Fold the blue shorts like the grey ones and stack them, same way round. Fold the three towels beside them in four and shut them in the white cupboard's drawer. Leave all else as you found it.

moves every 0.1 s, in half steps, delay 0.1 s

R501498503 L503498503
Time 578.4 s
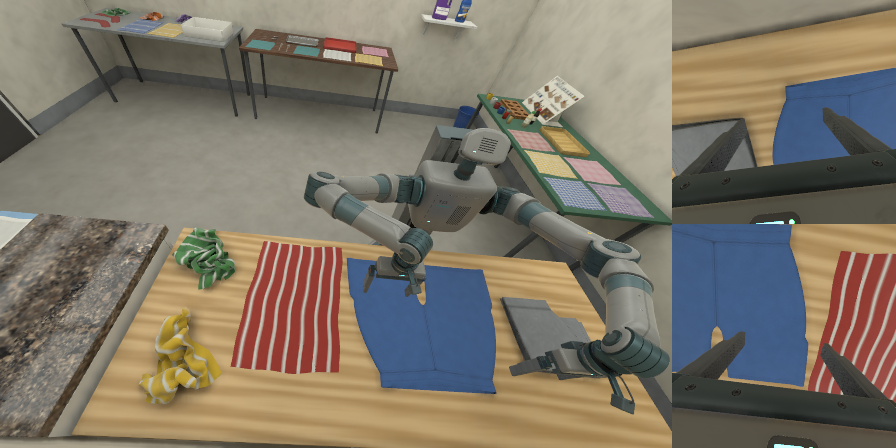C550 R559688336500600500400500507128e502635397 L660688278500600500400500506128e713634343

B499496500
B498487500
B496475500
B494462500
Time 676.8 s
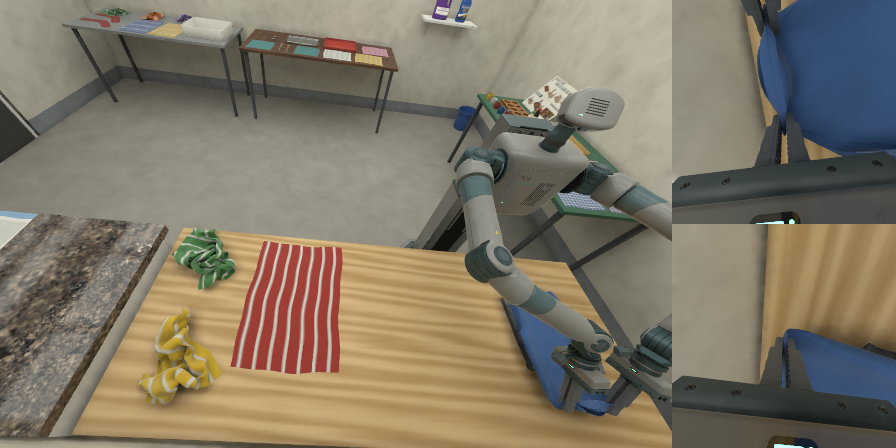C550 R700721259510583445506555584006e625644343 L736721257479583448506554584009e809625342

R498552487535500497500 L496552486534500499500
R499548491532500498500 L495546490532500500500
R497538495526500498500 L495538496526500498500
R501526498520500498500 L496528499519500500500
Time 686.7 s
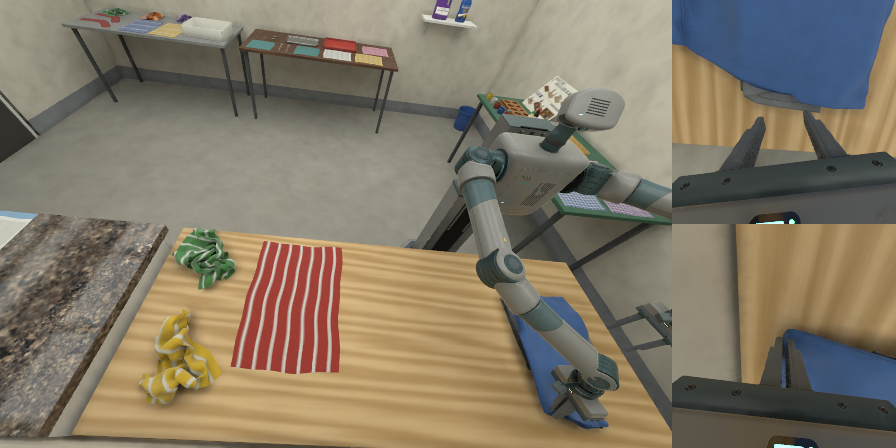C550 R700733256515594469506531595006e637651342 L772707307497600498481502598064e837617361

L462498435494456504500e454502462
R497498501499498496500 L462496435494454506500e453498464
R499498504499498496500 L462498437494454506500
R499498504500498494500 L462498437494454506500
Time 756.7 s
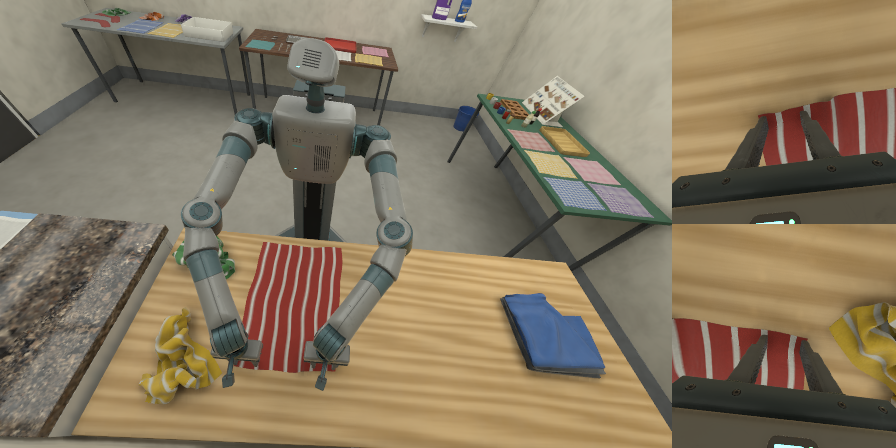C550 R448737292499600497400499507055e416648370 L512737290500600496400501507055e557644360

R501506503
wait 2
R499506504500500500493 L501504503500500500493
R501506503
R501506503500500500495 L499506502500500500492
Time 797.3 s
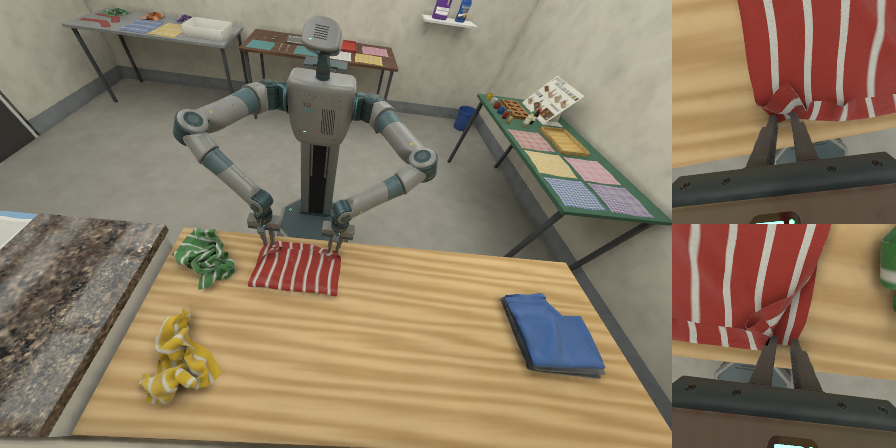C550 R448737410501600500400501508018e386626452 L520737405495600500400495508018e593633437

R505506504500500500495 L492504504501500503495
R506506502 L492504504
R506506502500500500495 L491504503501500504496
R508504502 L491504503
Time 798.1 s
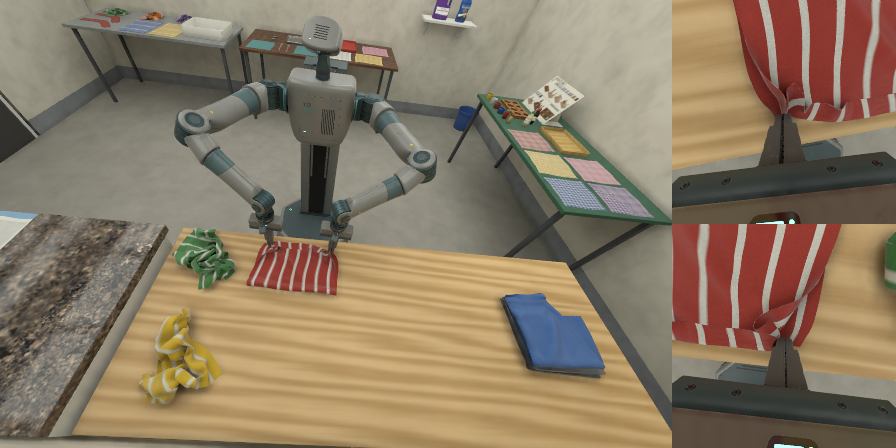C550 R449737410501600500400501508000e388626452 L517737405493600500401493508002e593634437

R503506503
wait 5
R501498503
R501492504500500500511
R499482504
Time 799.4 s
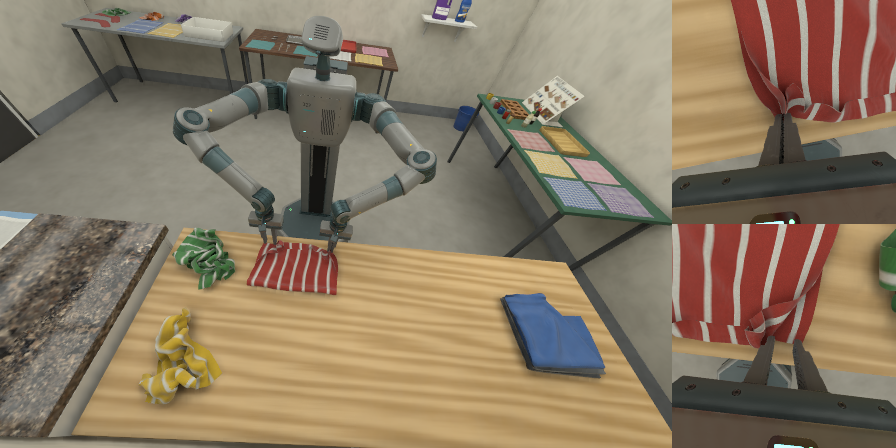C550 R449734410501600500400501508043e387625452 L517737405492600500401492508002e593634437

R496484499
hold
R498494499
hold
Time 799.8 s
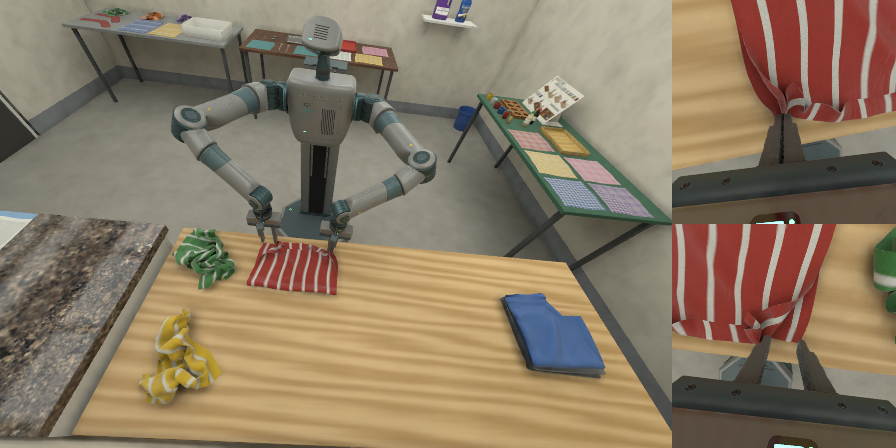C550 R449732410502600500400502508044e385623453 L517737405493600500401493508002e593634437

hold
hold
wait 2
R501502503
R501506503499500497500
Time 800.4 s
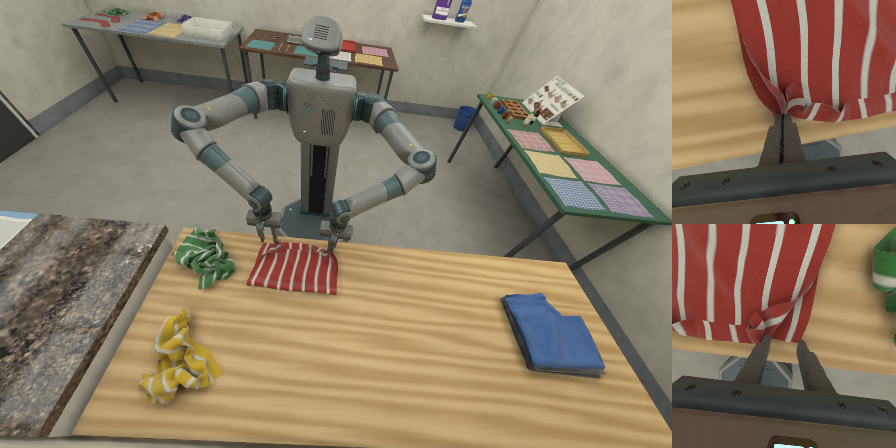C550 R449731410503600500400502508044e385623453 L517737405493600500401493508002e593634437

R502514501
R500518500
R500520500
R502520501
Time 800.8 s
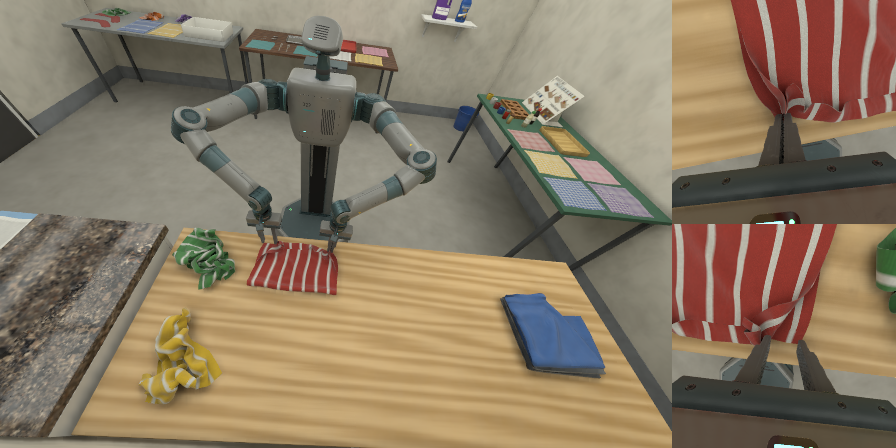C550 R449733410504600500400504508044e385625453 L517737405492600500401493508002e592634437

R501516503498500499500
R501512503
R499506502
hold
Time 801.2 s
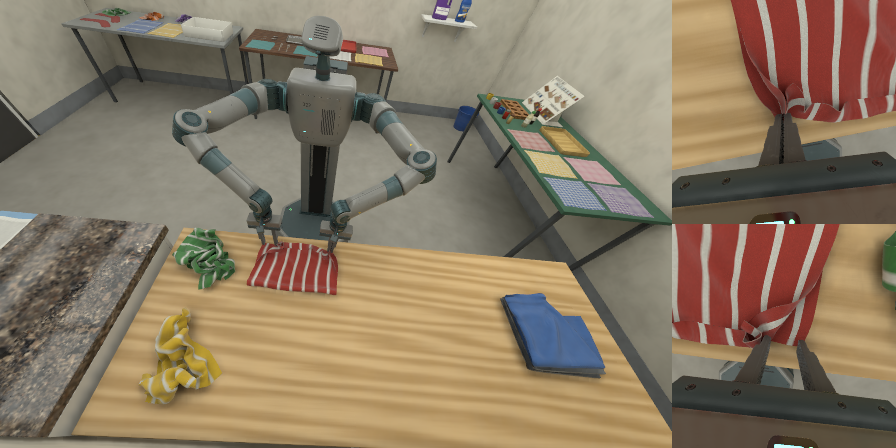C550 R449736410504600500400504508044e385627453 L517737405492600500401492508002e592634437

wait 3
R500500500
R500504500
R502506501
R501508503
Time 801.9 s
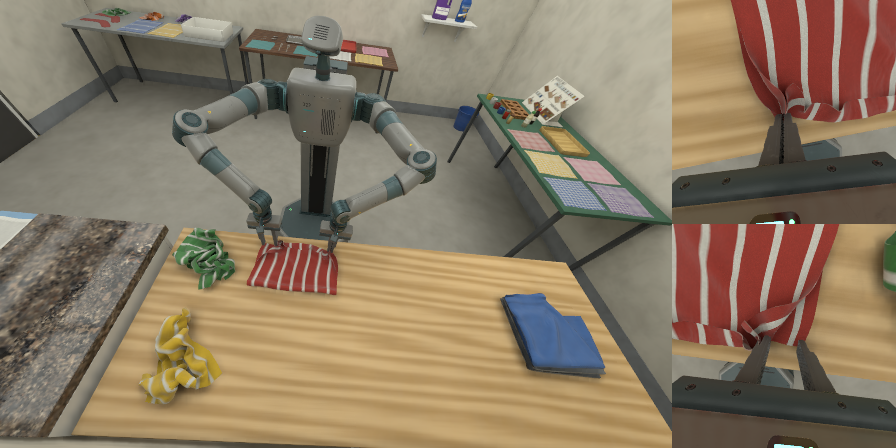C550 R449737410504600499400504508044e385627453 L517737405492600500401492508002e593634437

R501508503
hold
R499506502
hold
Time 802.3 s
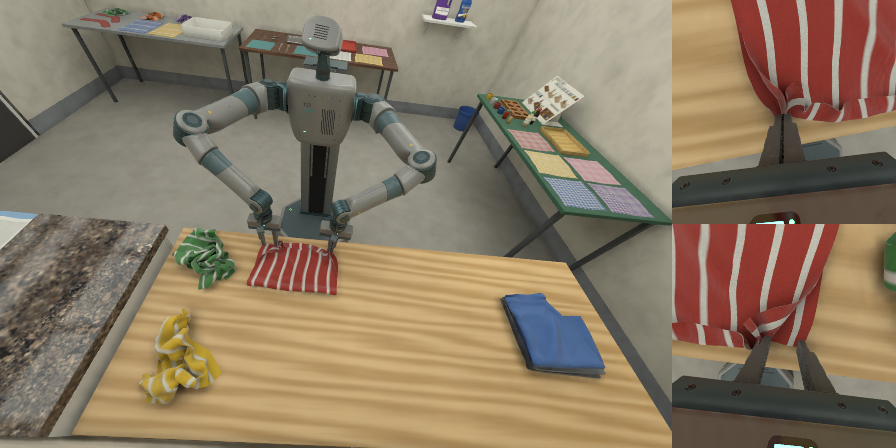C550 R449737410503600499400503508044e386627453 L517737405492600500401492508002e592634437

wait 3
R501504503
hold
hold
R501504503501500498493
R504504501
R506504502501500498493
R508504501501500496500
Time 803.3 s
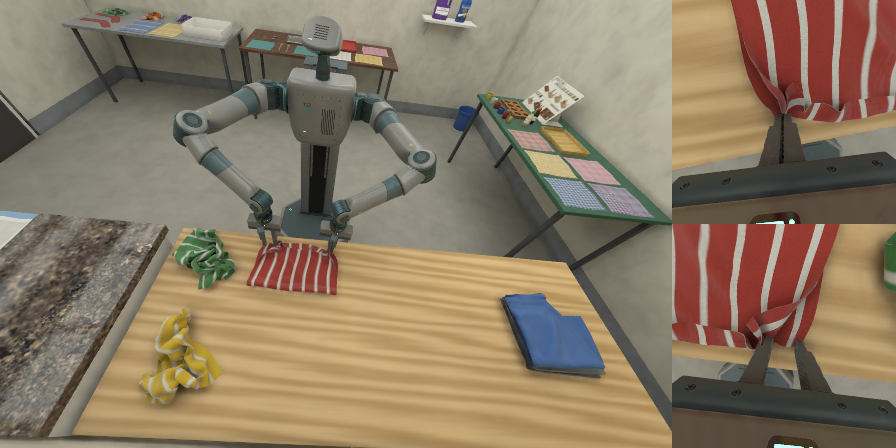C550 R449737410503600499400503508037e386627453 L517737405492600500401492508002e592634437

R510506501501500496496
R510504501
R510504501499500496494
R510506503
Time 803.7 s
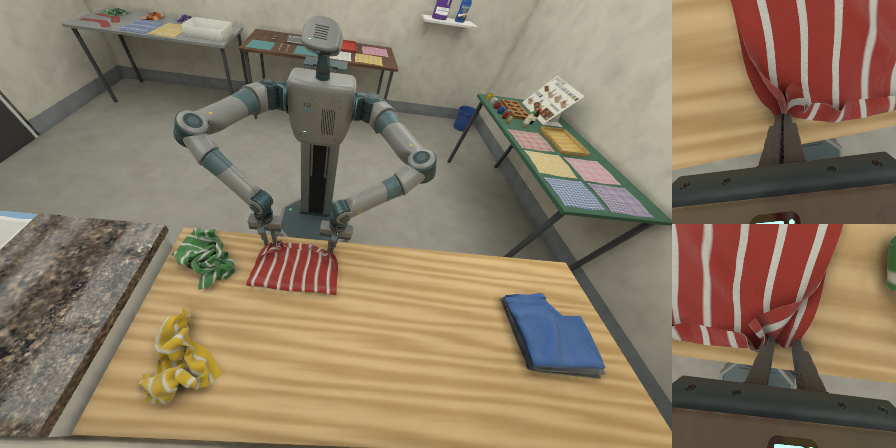C550 R450737410504600499400504508029e386628452 L517737405492600500401492508002e592634437

R510504503499500496496
R510506503
R510506501501500496494
R512504502
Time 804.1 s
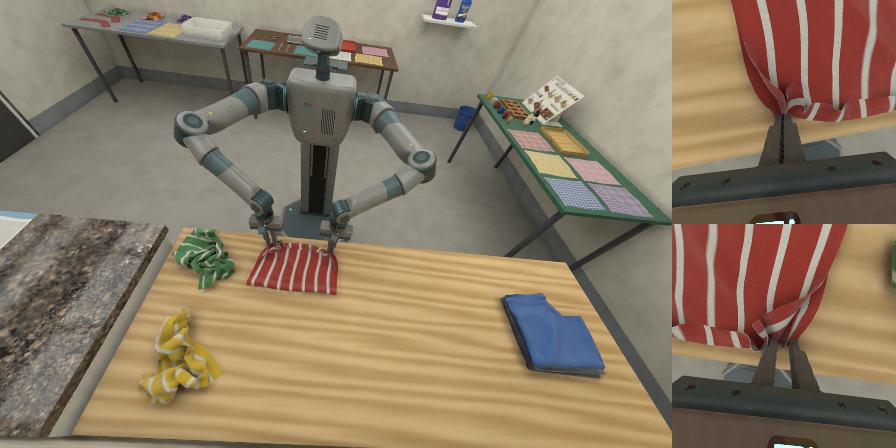C550 R451737409506600499400506508019e386628452 L517737405492600500401493508002e592634437

R510504501501500496496
R510506503
R510506503499500496497
R510506503
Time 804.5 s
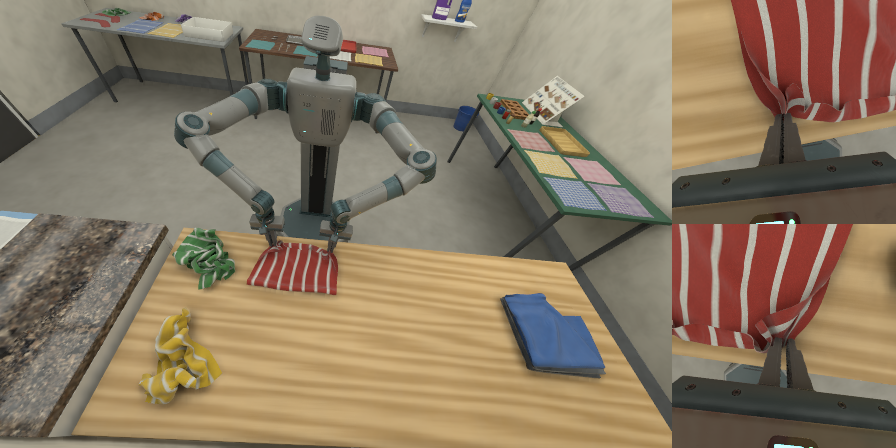C550 R453737409507600499401507508009e386628452 L517737405492600500401492508002e592634437

R508504502501500498500
hold
R505506504
hold
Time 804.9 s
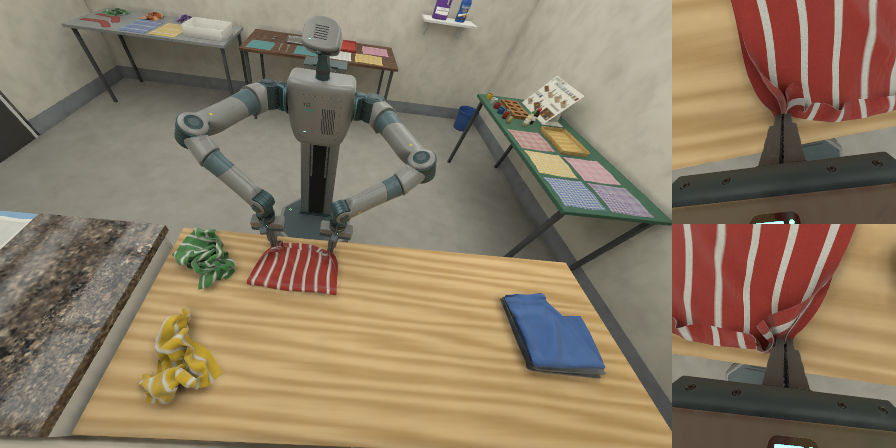C550 R454737409508600499401508508003e387629452 L517737405493600500401493508002e592634437

hold
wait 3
R501492503501498503500 L499492502501500498500
R500476500501498504500 L501476498500500494500
R499454497501498511500 L500454494499500489500
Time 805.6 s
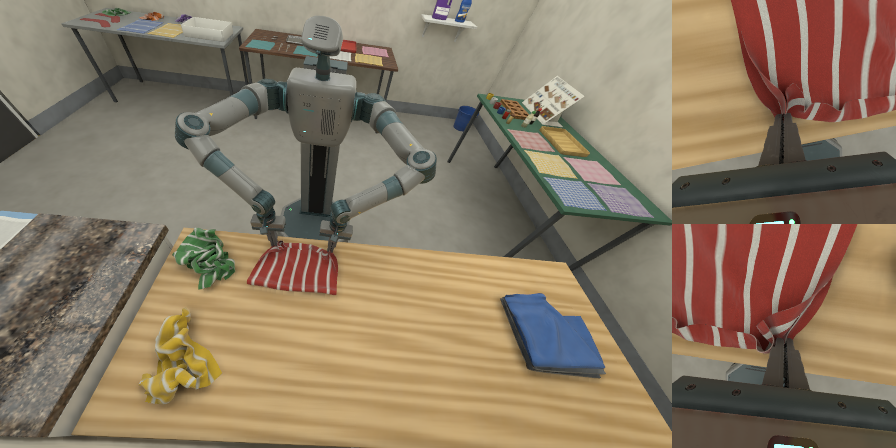C550 R454737409507600499401508508003e387629452 L517737405493600500401493508002e592634437

R499432496502498513500 L501434492498500487500
R500420494498500512500 L499422491495500490500
R499416491494500506500 L499418489492500493500e493444502
R497416489491500503500e499444508 L500418487490500497500e501446504
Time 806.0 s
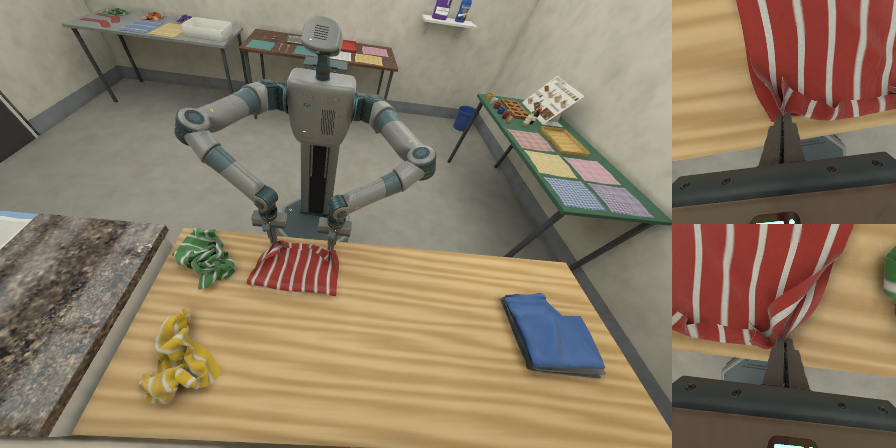C550 R454729408502600500400502507003e389623451 L517728403498600499400498508002e590629436

R498418487489500503500 L500418487490500499500e503450505
R498422487489500503500 L499422489489500501500e510452509
R499432489489500501500 L499430489489500501500
R501444492 L501444492
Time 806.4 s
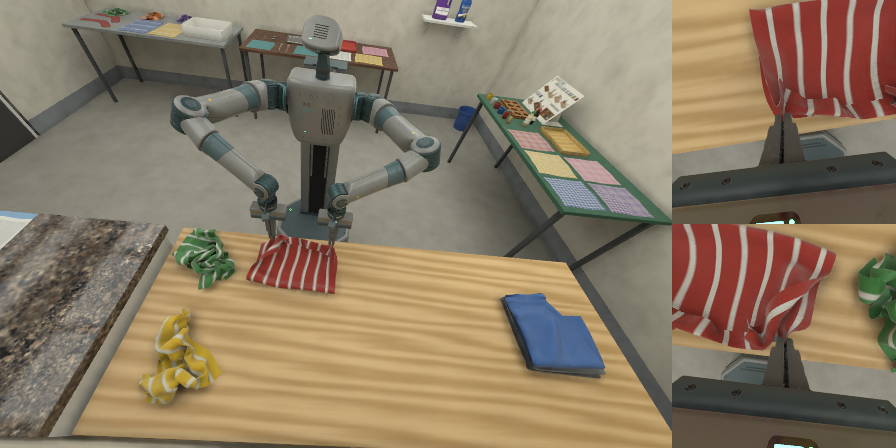C550 R454717406500600495400500507003e389613453 L516717401500600495400500508002e591620437

R500458494494500500500 L500456494494500500500
R499472496
L501486498
hold
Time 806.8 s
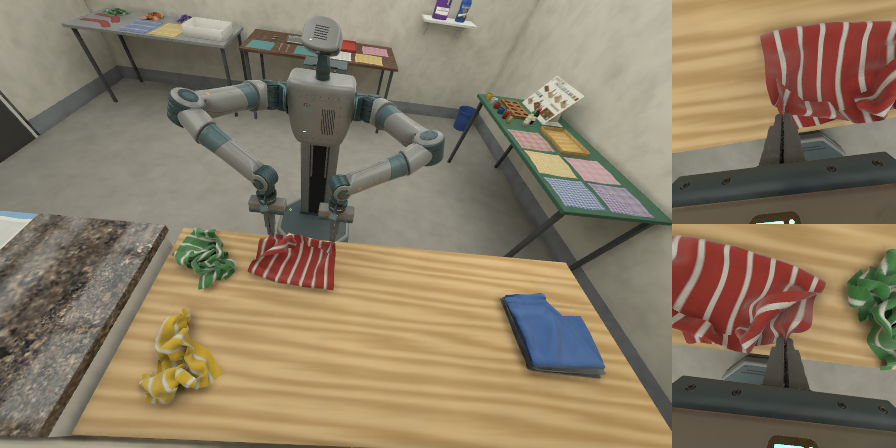C550 R454709405500600490400501507003e387609455 L516709400499600490400500508002e592615438

hold
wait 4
L501498504
hold
hold
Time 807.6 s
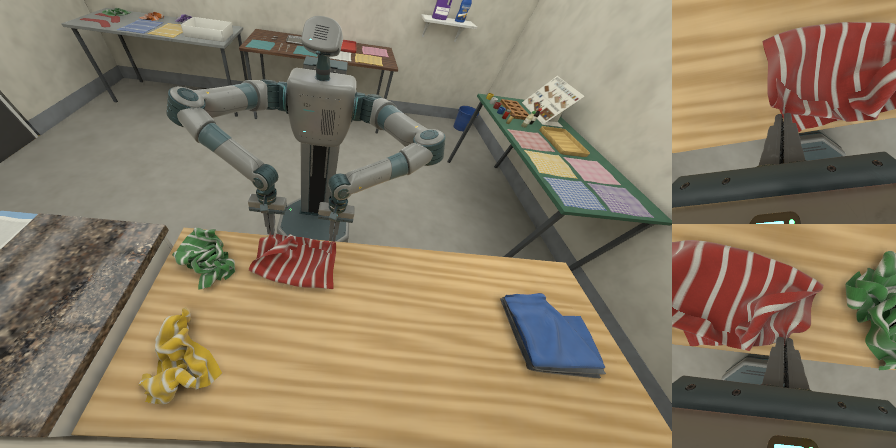C550 R454708404500599490400500507003e387609455 L516708400499599490400500508002e592615438

hold
R500480500497500501500 L500480500497500501500
R501460498494500500500 L499458497494500500500
R501428496489500501500 L499428496489500501500
R501406496487500500500e493446521 L499406496487500500500
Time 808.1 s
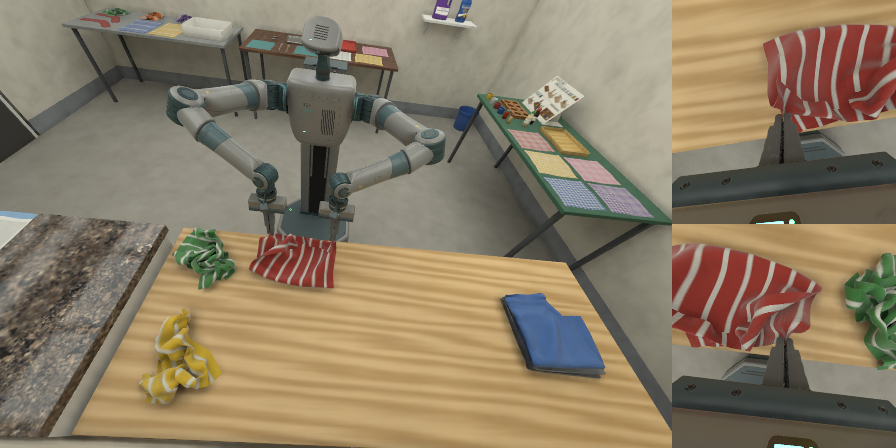C550 R454706404499599489400500507003e387608455 L516706399499599489400500508002e592614439

R499390496485500501500 L500390494485500501500
R499384496485502501500 L500384494485500501500e510434522
R499382496484502503500 L499382496485500501500
R499382496484502503500 L499382496483500501500
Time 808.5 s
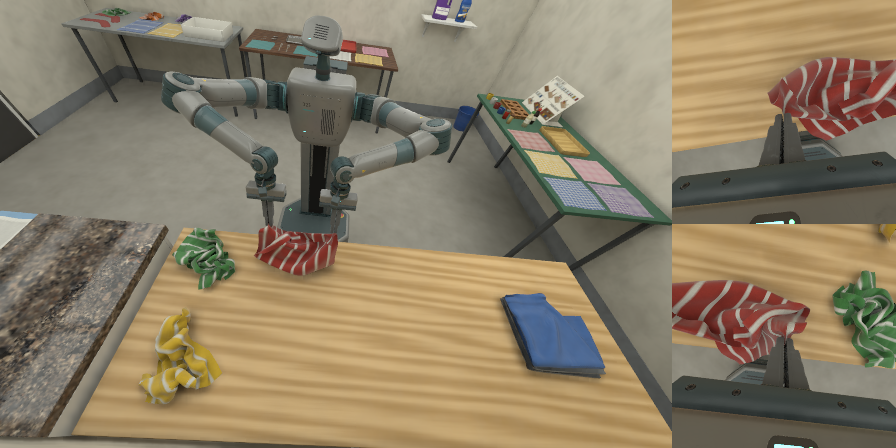C550 R454693403499598482400501507003e386598459 L516692398498598482400500508002e595605442

R501380498484500503500 L499382497483500501500
R501380498483500501500e495442534 L499382497483500501500
R500380500483500501500e497442535 L500382500485500501500
R499382502483500501500e499442535 L502382501485500501500
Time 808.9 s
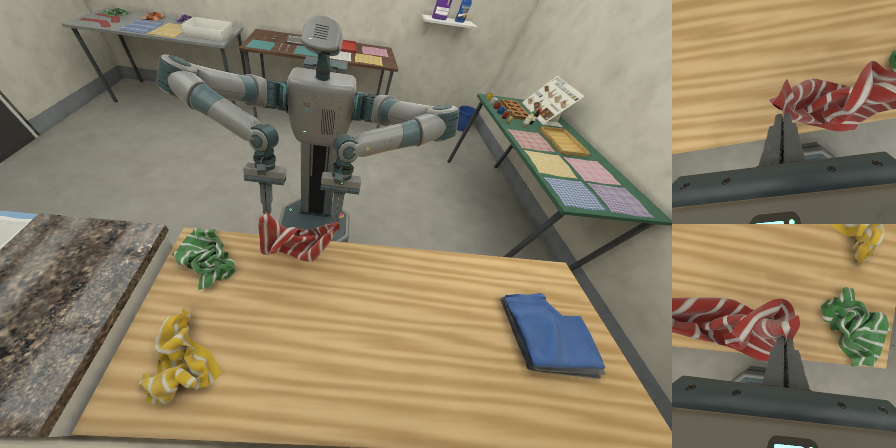C550 R454674402498597474400500508003e385588465 L516674397498596473400500508002e596595446

R499382502485500501500 L501380503485500501500
R501382503487500502500 L501382503485500499500e500442532
R501380504487500502500 L499382504487500500500e498444531
R500382506487500502500 L500382506487500500500e496446532
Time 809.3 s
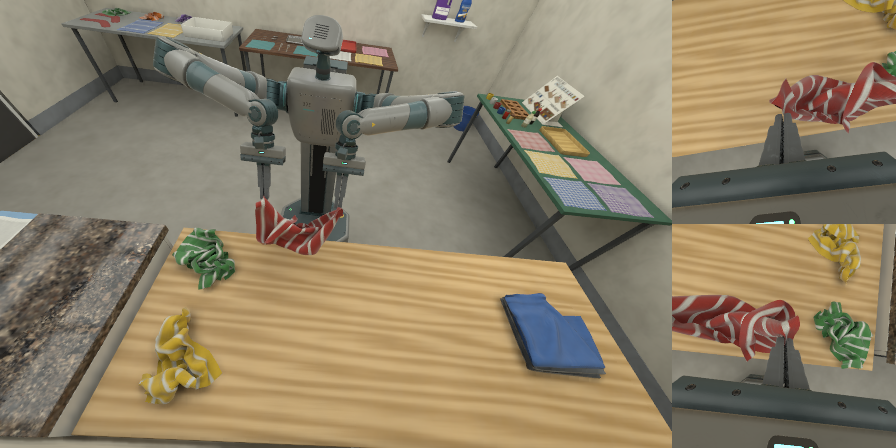C550 R454654402497593465400500508003e384579471 L516653397497593465400500508002e598586451

R500380506487500502500 L500380506487500500500e498450531
R502382507487500500500 L499380508487500500500e498452531
R501382509489500501500 L501380509487500500500e496452532
R501382511489500501500 L501384511487500502500e494454532
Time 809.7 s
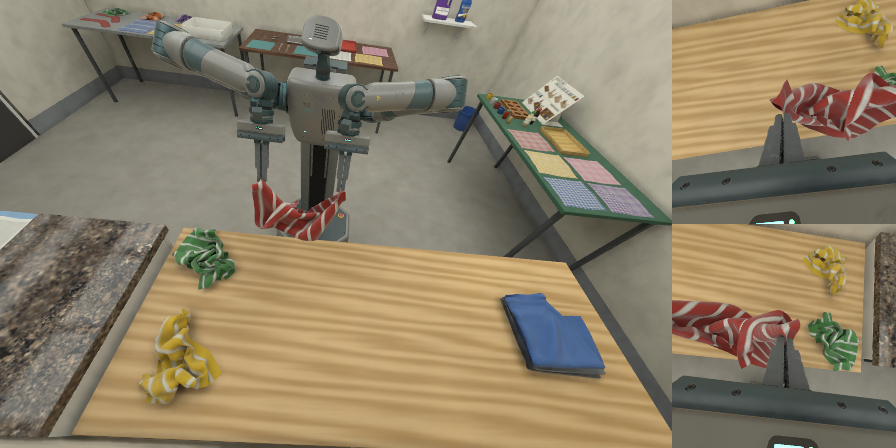C550 R454635402497591458400500508003e384571477 L516635398497591458400500508002e598577457

R501390511489500501500 L501390511487500500500
R501400511489500501500 L501400511489500501500
R501420509491500501500 L501420509491500501500
R501440509493502502500 L499440508
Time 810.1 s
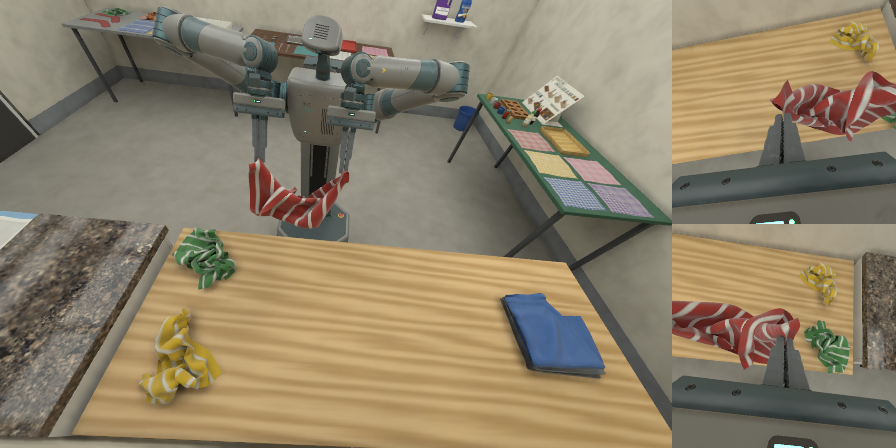C550 R454618404496588453400500507003e385565482 L516617399496588452400500508002e597570462

R500464506 L501462504496500501500
hold
R499492502498500499500 L501492503
R499496502
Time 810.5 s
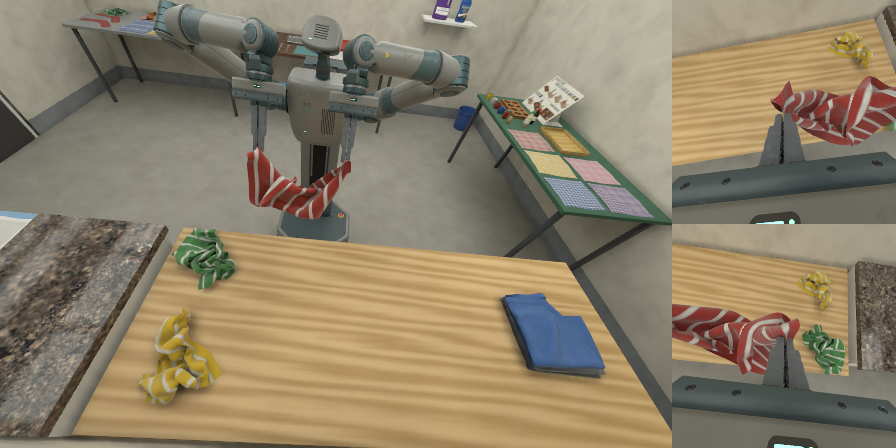C550 R454610404495587451400499508003e386562484 L516610400496587450400500508002e597567464

hold
hold
hold
hold
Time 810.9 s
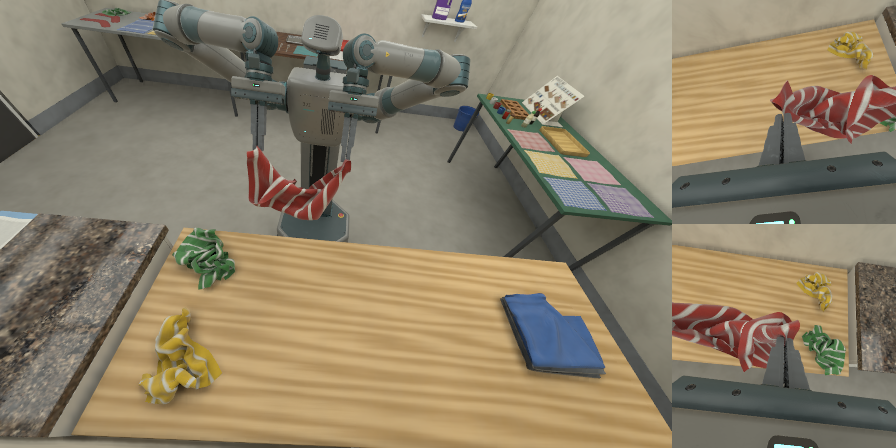C550 R454610404496587450400500508003e386563484 L516610400496586450400500508002e597567464

R501498503
hold
R503498505
hold
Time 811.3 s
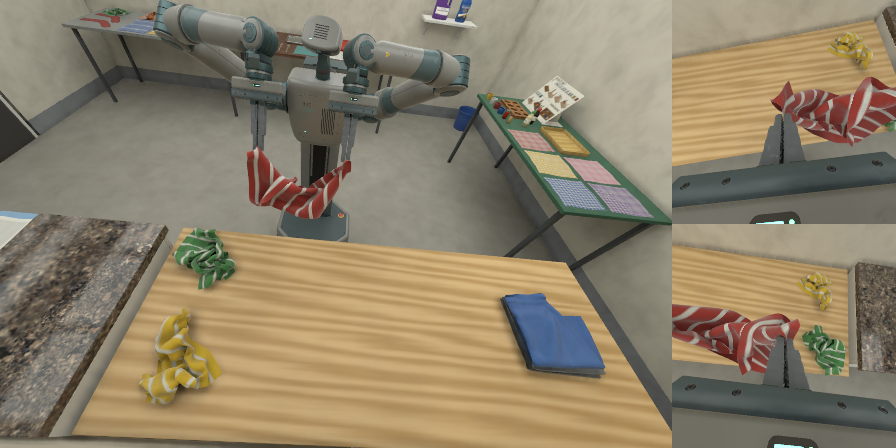C550 R454610404496587450400500508003e386563484 L516610400496586450400500508002e597567464

hold
R501498503
hold
hold
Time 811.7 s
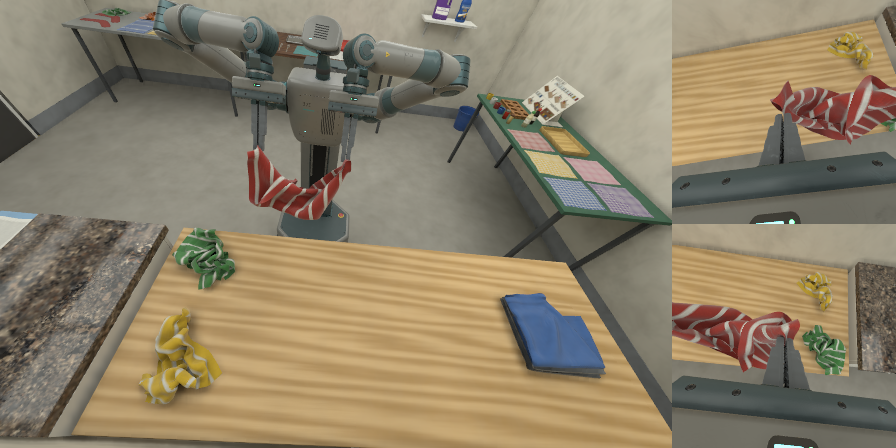C550 R454610404496587450400500508003e386562484 L516610400496586450400500508002e597567464

hold
hold
hold
hold
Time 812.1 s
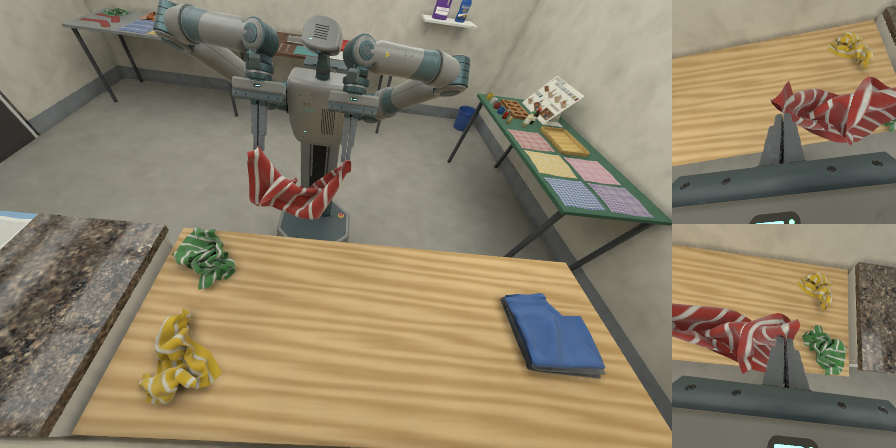C550 R454610404496587450400500508003e386562484 L516610400496586450400500508002e597567464

hold
hold
hold
hold
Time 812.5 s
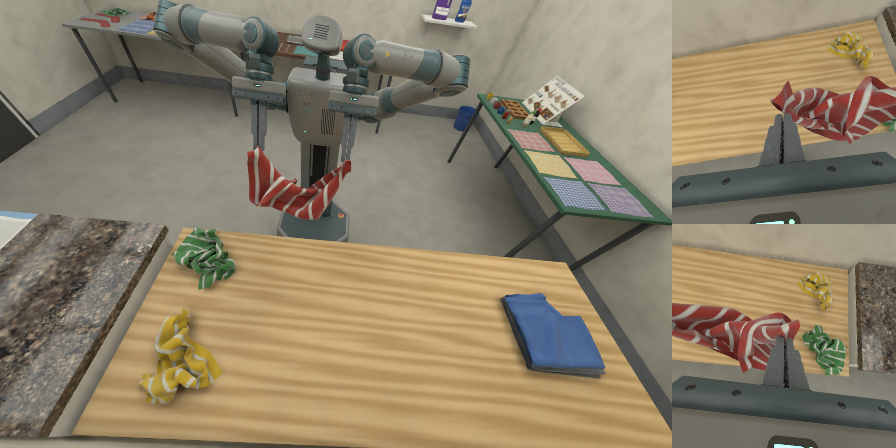C550 R454610404496587450400500508003e386562484 L516610400496586450400500508002e597567464

hold
B503503500
B511510500
B520518500
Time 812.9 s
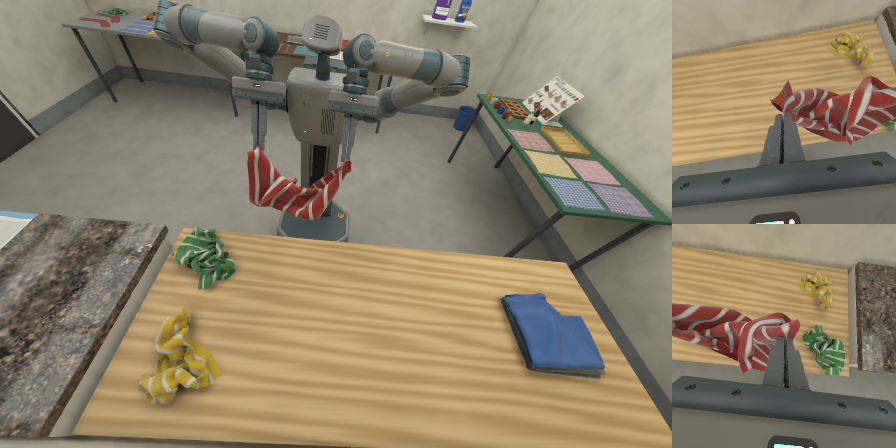C550 R454610404496587450400500508003e387562484 L516610399496586450400500508002e597567464

B529526500
B536533500
B542539500
B546542500
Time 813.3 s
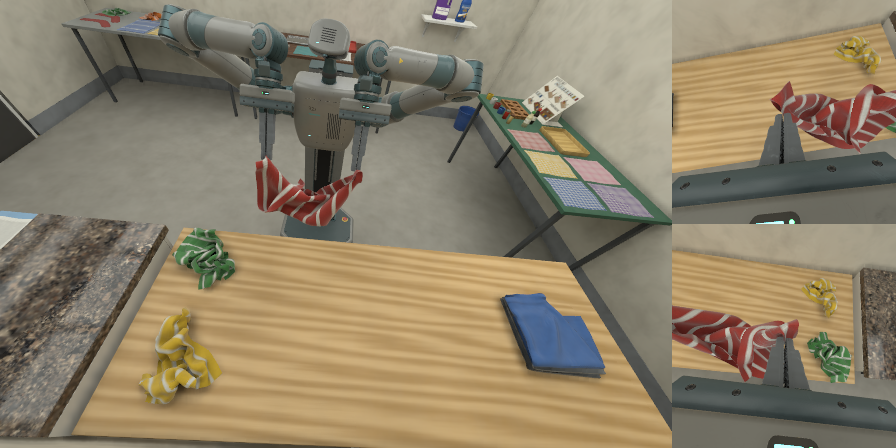C550 R463610392496587450400500508003e396563472 L525610387496586450400500508002e606568451

B548544500
B549544499
B548544499
R499498504 B545542500
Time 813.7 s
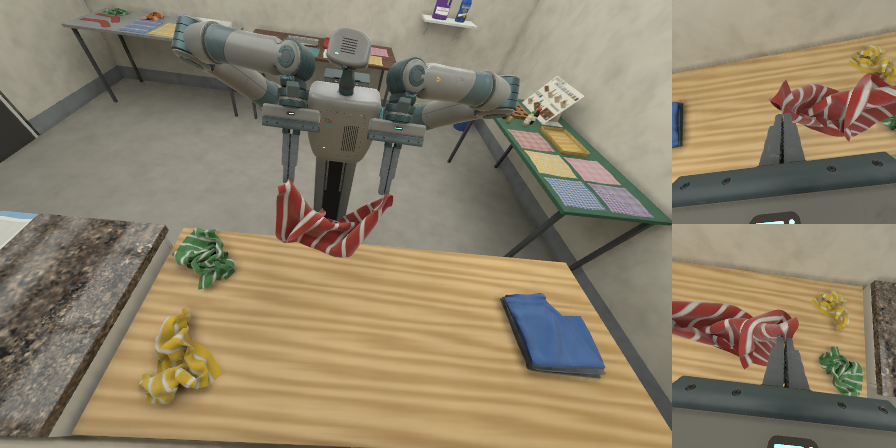C550 R481610371496587450400500508003e413562451 L543610366496586450400500508002e623567430

B541538500
B535532500
B528525500
B520517500
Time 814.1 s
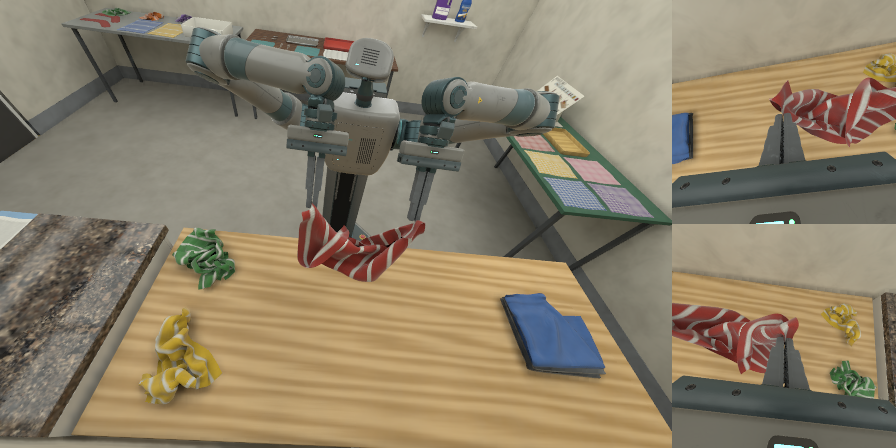C550 R496610351496587450400500508003e427562432 L558610346495587450400499508002e638567411

B511509500
hold
hold
hold
